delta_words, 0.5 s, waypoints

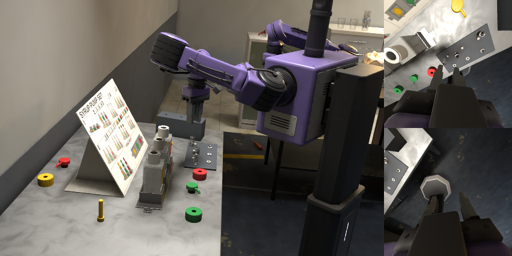R 359 442 1799, 0 100 0, 66 0 75, 52. L 48 535 1531, 0 100 -1, 73 1 69, 26. Base. Camera 705, 3 35 94, 100 -8 0

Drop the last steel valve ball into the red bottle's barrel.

R right 0 tipaway 0 L right 79 down 96 away 127 tipaway 1 cw 5 tipright 1 B500500500
